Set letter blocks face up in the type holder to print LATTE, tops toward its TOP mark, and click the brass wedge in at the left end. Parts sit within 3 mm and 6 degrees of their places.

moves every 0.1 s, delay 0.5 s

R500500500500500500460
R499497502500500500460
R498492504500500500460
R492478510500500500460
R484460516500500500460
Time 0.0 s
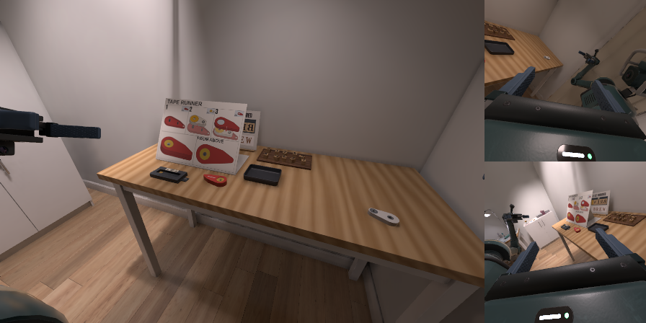C528 R572524294431508572572516568110e602595252 L438517318598512513517456412110e385577277 E517529

R470445517500500500460e518443539
R456437512500500500460e510430546
R454443505
R461459499
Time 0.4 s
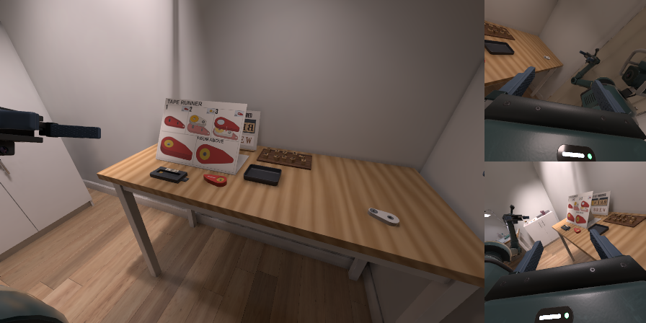C528 R571521296431508572572516568086e603593253 L438517318598512513517456412110e385577277 E517529

R476477497
R489490498
hold
hold
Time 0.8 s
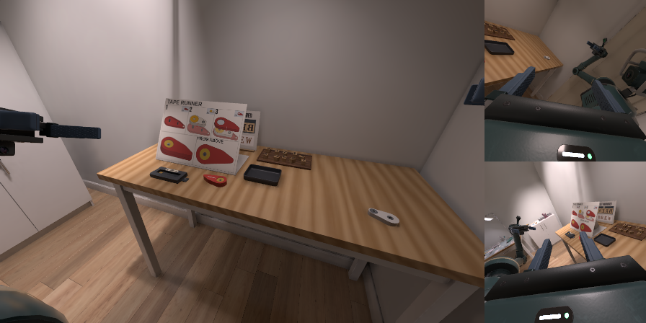C528 R556498302431509572572516568050e609571268 L438517318599512513517456412110e385577277 E517529

R500500500
B501501500
B504504501
B507508503
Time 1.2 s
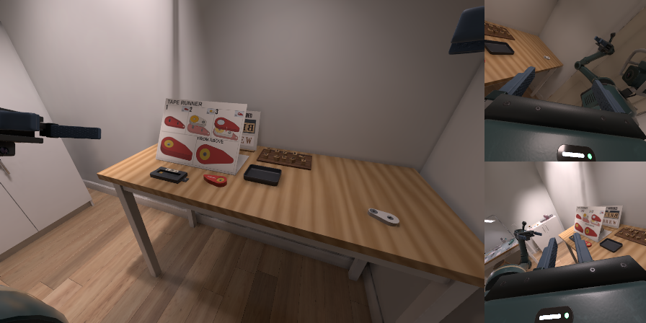C528 R548489302431508572572516567032e609555276 L438517318599512513517456412110e385577277 E517529

B511512505
B515515506
B518519506
B521523507
B524526509
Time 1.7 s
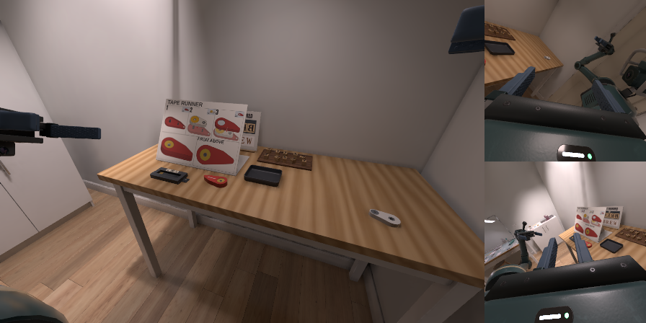C528 R548489301431508572572516567032e609555275 L438517318598512513517456412110e385577277 E517529

B527529511
B529531511
B531533511
B533535512
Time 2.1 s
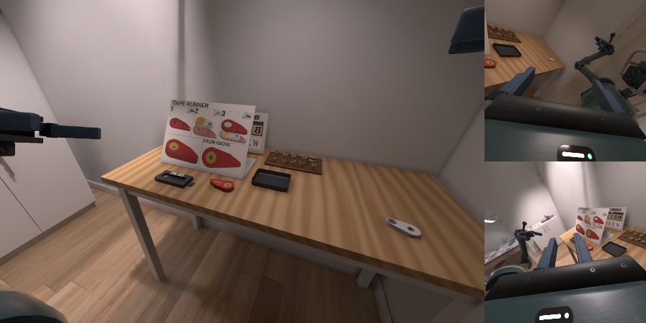C528 R548489302431508572572516567032e609555274 L438517318598512513517456412110e386577276 E517529

B534537513
B535538514
B536539514
B536539514
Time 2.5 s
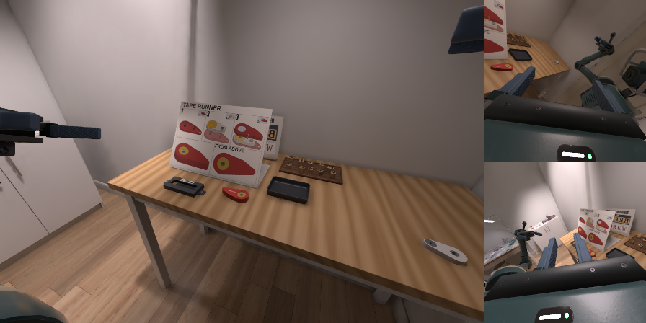C528 R548489302431508572572516567032e610555273 L438517318598512513517456412110e387577276 E517529

B537539513
B536539513
B535538513
B534537513
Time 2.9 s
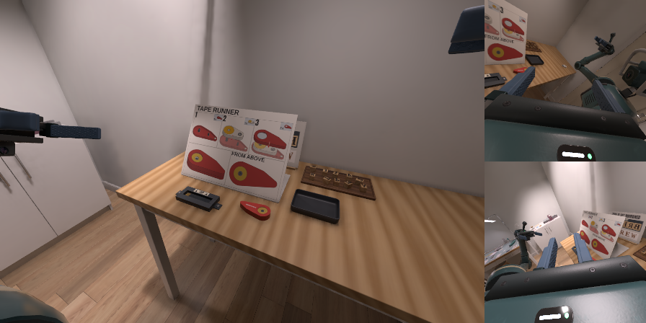C528 R548489302431508572572516567032e610555273 L438517318598512513517456412110e387577275 E517529

B532535512
B531533512
B529531511
B526528510
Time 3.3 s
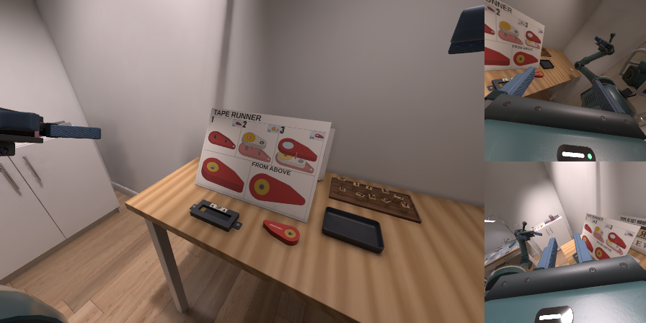C528 R548489302431508572572516567032e610555273 L438517318598512513517456412110e387577275 E517529

B523525509
B520522508
B517518506
B514514505
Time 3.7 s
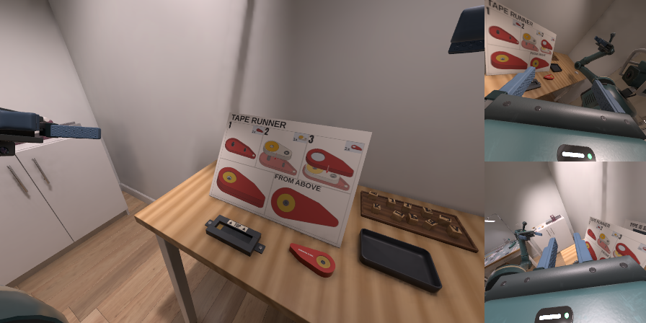C528 R548489302431508572572516567032e610555273 L438517318599512513517456412110e387577276 E517529

B511511504
B507507503
B503503501
hold
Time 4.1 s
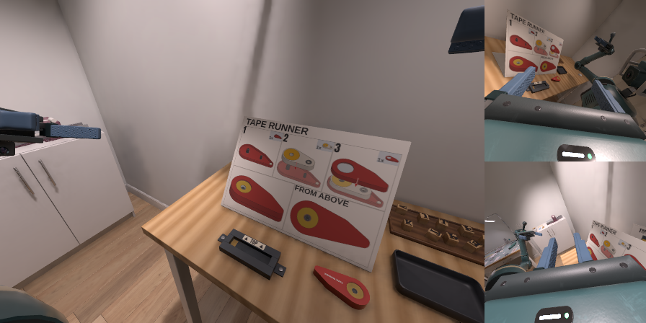C528 R548489302431508572572516567032e610555274 L438517318599512513517456412110e386577276 E517529

hold
hold
hold
E495502
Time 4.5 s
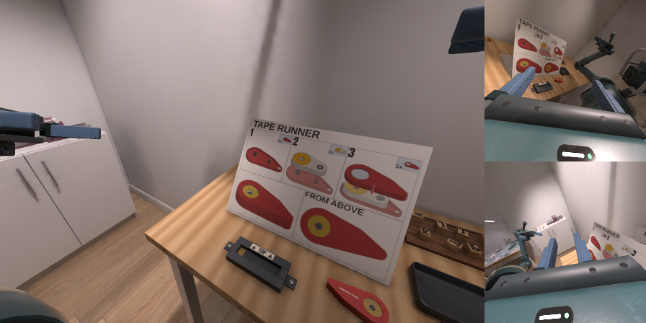C528 R548489302431508572572516567032e609555275 L438517318599512513516456412110e385577277 E517529

E474510
E442521
E410532
E391539
E391539
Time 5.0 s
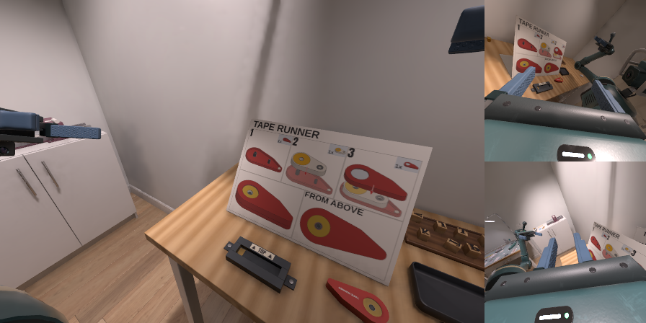C528 R547489302431508572572516567032e609555276 L438517318598512513517456412110e385577277 E517529

E412532
E445520
hold
hold
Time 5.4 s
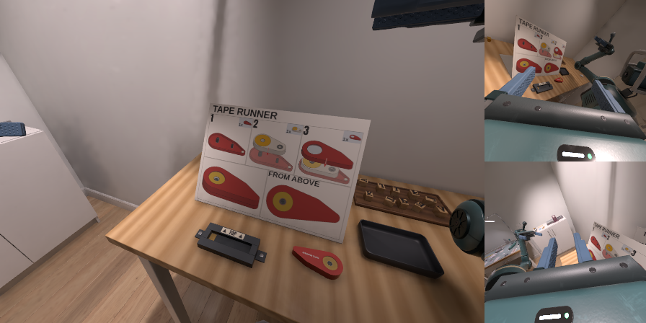C533 R528488312415508552553516583032e594553302 L418515301592512537538456419110e377576248 E502534

hold
hold
hold
hold
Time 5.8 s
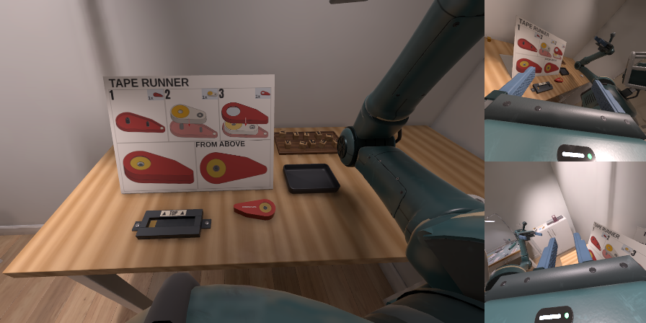C541 R498485318402508519520516597032e563551332 L399513269573512567564456437110e379573205 E482541

R502502502500501499497
R506506506500503498500
R514515514499508495500
R523524523499513491500
R530532530498517488500
R534537535497520487500e549508483
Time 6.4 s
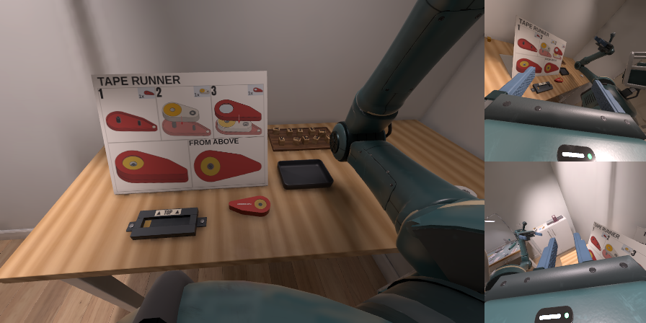C541 R497485318402508518519516597032e561551333 L399513267572512568565456438110e380573203 E481542

R535538537496521486500e553506479
R536538537494521486500e555502474
R536538536493520487500e547502473
R536538536492520488500e542499472
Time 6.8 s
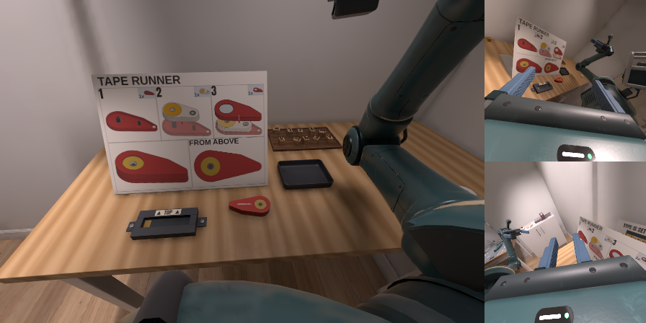C541 R504493325407518531534514593029e569553332 L399513267572512568565456438110e380573203 E481542

R536538537491520489500e536496473
R536538536491520489500
R536538536490520490500
R535537536489520491500
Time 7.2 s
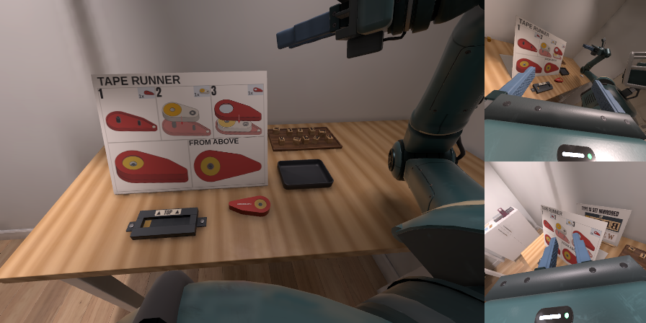C541 R520509341426538555563511577029e590556323 L399513267572512568565456438110e380573203 E481542

R536538537488520492500
R536538536488519493500
R535537536487519494500e504493498
R536538537487520495500
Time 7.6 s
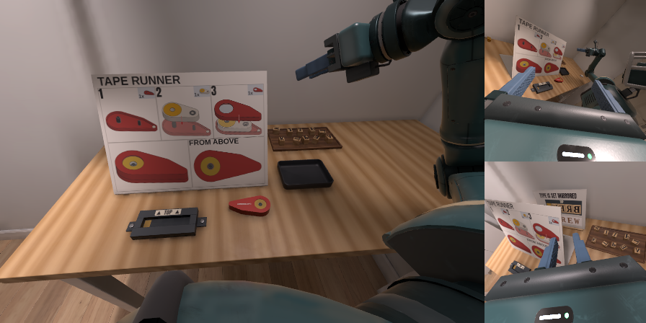C541 R536526357452556567584507554029e606555312 L399513267572512568565456438110e380573203 E481542

R536539537487520496500
R535541536486519498500
R534543536486518499500
R531545533488517499500
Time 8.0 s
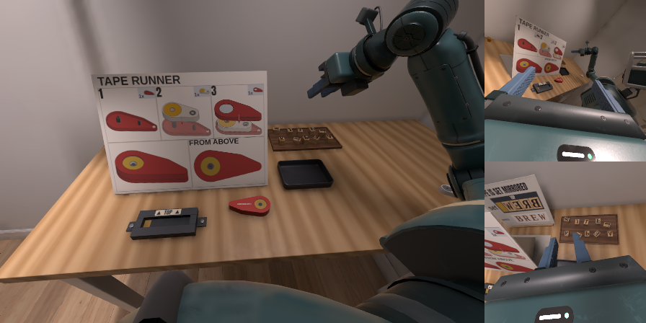C541 R551543372478573565596504527029e609555308 L399513267572512568565456438110e380573203 E481542

R523539525491513500500
R514527517495509501500
R506513509498504501500
R501504503499501500500
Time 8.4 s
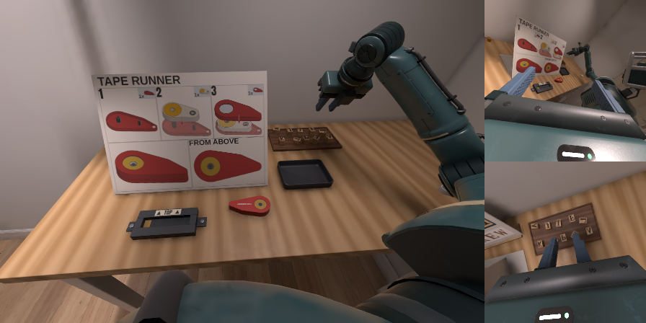C541 R567560388500586552600502497029e607554310 L399513267572512568566456438110e380573203 E481542

hold
R499500500
hold
hold
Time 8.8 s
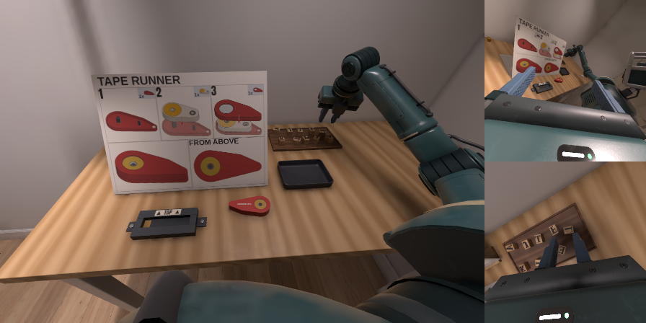C541 R576575397508591540598500480029e602557314 L399513267572512568566456438110e380573203 E481542

hold
R501500502
R502500503500501500500
R504502505
R505505507501501500500
R504512507501501500500
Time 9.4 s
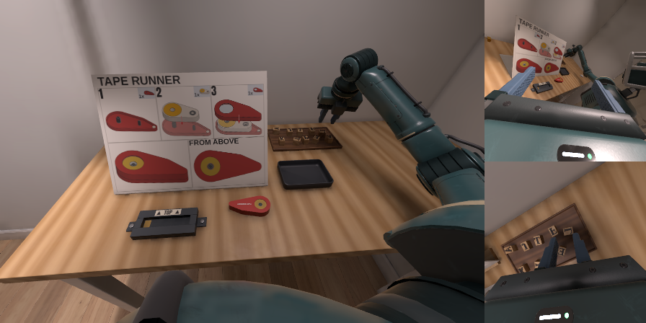C541 R577575397508591540598500480029e602557315 L399513267572512568565456438110e380573203 E481542

R503519504
R502524502
R501524501
R500520500
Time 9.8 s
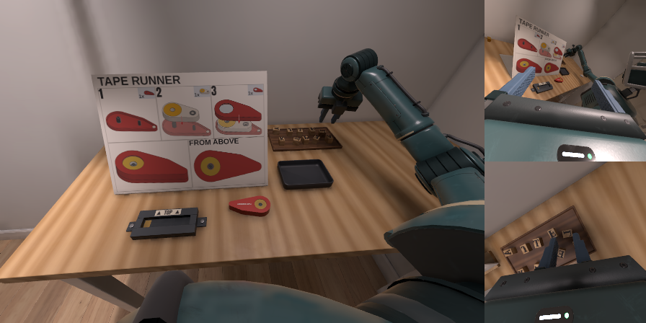C541 R578576399509591540598500479029e601557315 L399513267572512568565456438110e380573203 E481542

R500513500
R500506500
hold
hold
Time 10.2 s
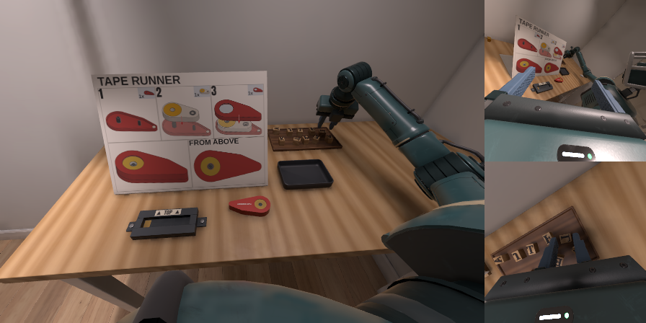C541 R579584400509591540598500478029e601560314 L399513267572512568565456438110e380573203 E481542

R500500500500500500487
hold
hold
hold
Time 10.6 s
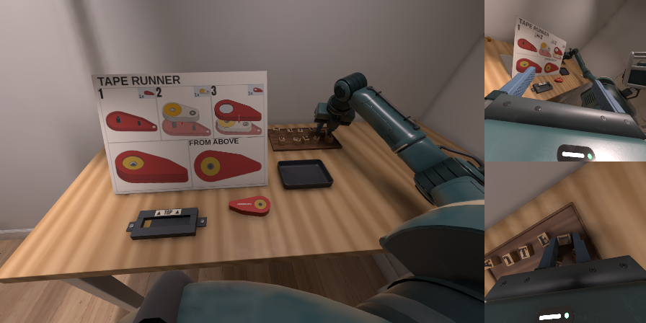C541 R579589401509591540598500478029e602562312 L399513267572512568565456438110e380573203 E481542

hold
R499500500500500500492
hold
hold
hold
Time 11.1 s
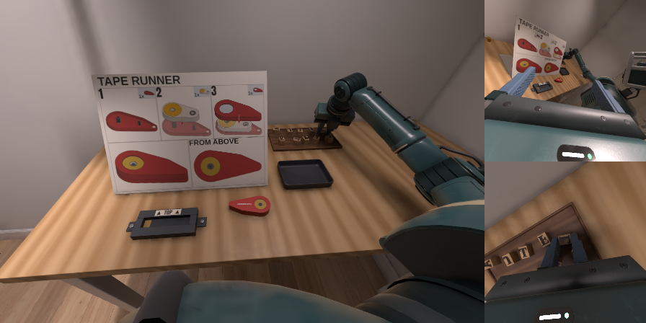C541 R579589401509591540598500478023e602562312 L399513267572512568565456438110e380573203 E481542

R500494500
R500488500
R501480499
R500474499500499500500
R497472496499495500500
R492474491499491500500
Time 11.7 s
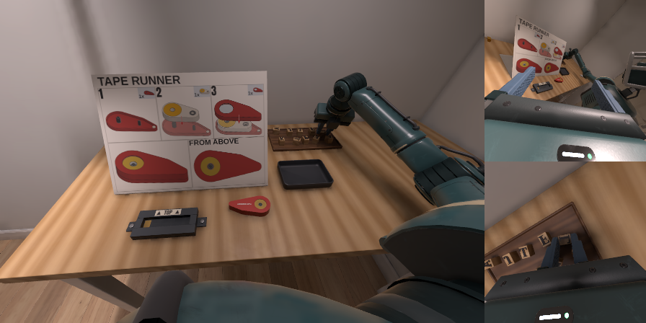C541 R579589401509591540598500478023e602562313 L399513267572512568565456438110e380573203 E481542

R486467484499485500500
R481459477498479500500
R477456471498476500500e512474497
R474460467498476500500e515467495
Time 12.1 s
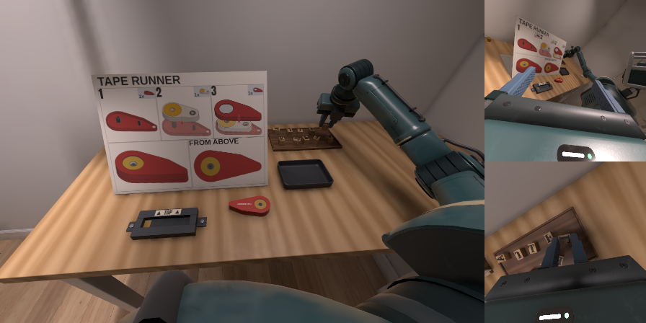C541 R579580400508591540598500480023e602559314 L399513267572512568565456438110e380573203 E481542

R470466462498477500500e513471494
R466473458497478500500e507481496
R463481455497482499500e504485498
R461489453498485499500e501490500
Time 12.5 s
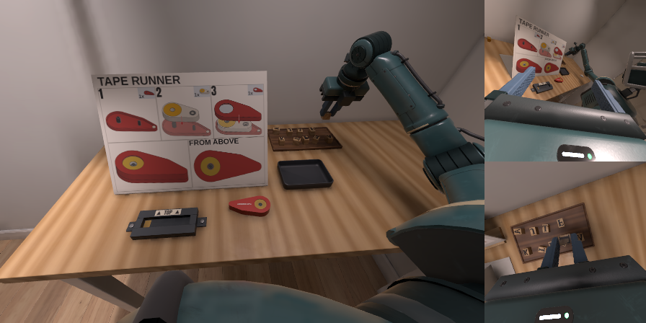C541 R572564392498592539600500505023e603554315 L399513267572512568565456438110e380573203 E481542

R458496454498490500500e498494503
R456501455498494500500e492494508
R454507456498498500500e489492511
R453510458498502500500e485492515
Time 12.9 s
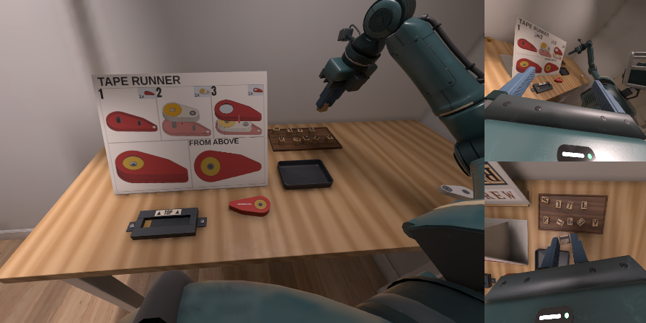C541 R559551376486593534593500537023e608543312 L399513267572512568565456438110e380574203 E481542

R453513460498506500500e478489519 Le500500500
R452515462498510500500e471484522
R452518464499514500500e464479524
R453519466499518500500e455474524
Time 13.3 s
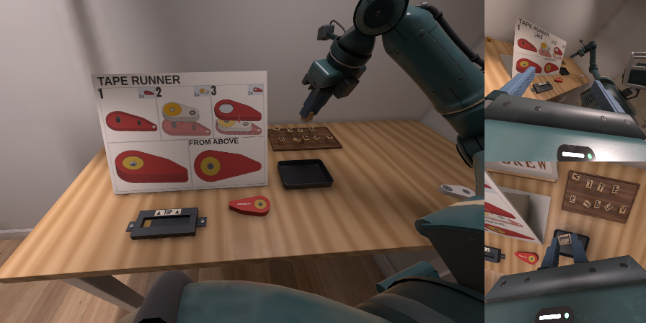C541 R541549357484594531587499549023e607539314 L399513267572512568565456438110e380573203 E481542

R454520468499523501500e449471522
R455520469499527501500e440468518
R459520471500532500500e435469513
R464520473500535500500e434471505
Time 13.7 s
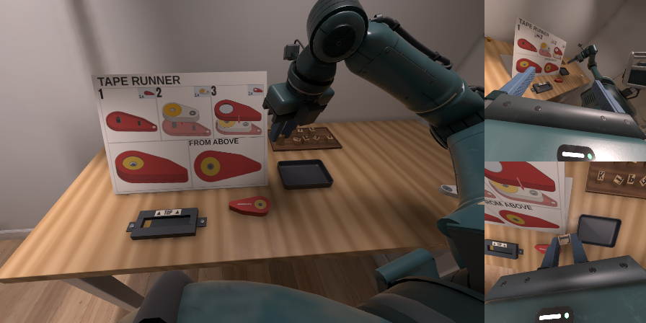C541 R520555340487594531592500538023e598534321 L399513267572512568565456438110e380573203 E481542

R471518475501538500500e439475499
R477516478502540500500e445479494
R480514480502540500500e451487492
R481513483501540499500
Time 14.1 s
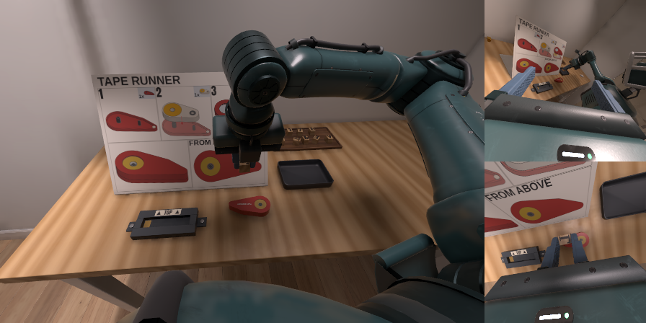C541 R500563326499594533600500504023e575522331 L399513267572512568566456438110e380573203 E481542

R480512486501541498500e460501492
R477512489501541498500e462496488
R473513492501538499500e464500488
R471514495501535499500
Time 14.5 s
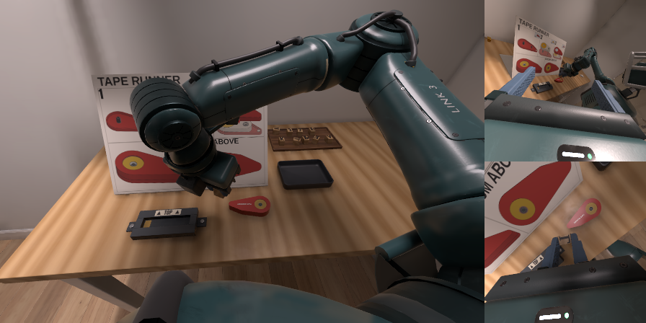C541 R488571316518593531586500449023e548510331 L399513267572512568566456438110e380573203 E481542

R476513497501527499500
R484510498500517499500
R492505499500508500500
R498502500500503500500
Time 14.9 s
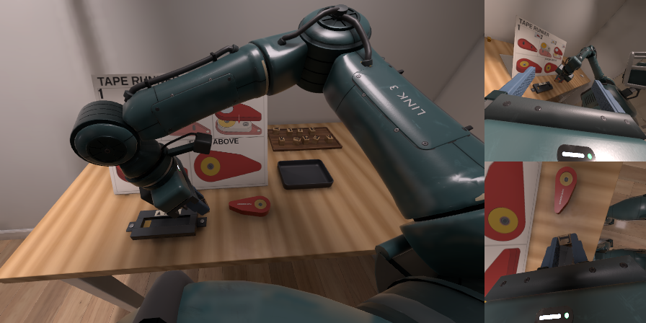C541 R479576311535592516543500410023e530509327 L399513267572512568566456438110e380573203 E481542

hold
hold
hold
hold
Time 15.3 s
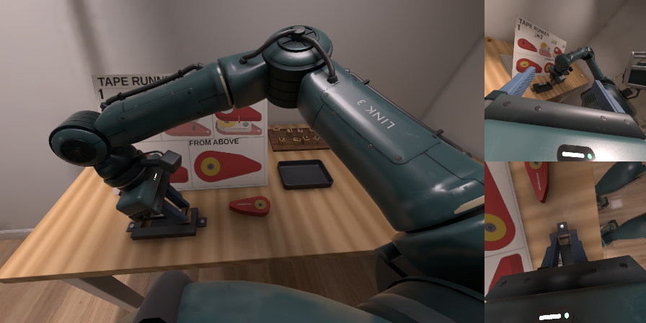C541 R470581309541591504509500400023e519514323 L399513267572512568566456438110e380573203 E481542

hold
R498500502
R496500503
R495502504500501500500
R496504503
R498508502
R499511500
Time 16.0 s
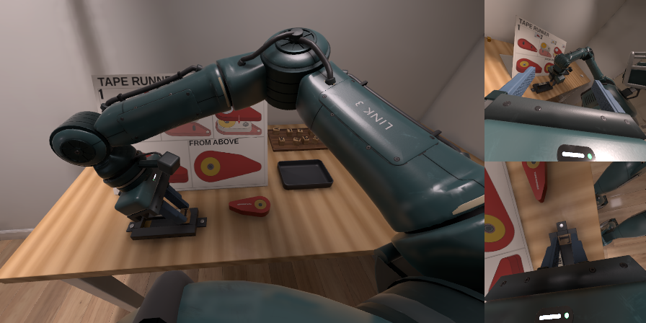C541 R470581309541591503508500400023e519514323 L399513267572512568565456438110e380573203 E481542

R500511500
R500510500
R501508500
R501507500
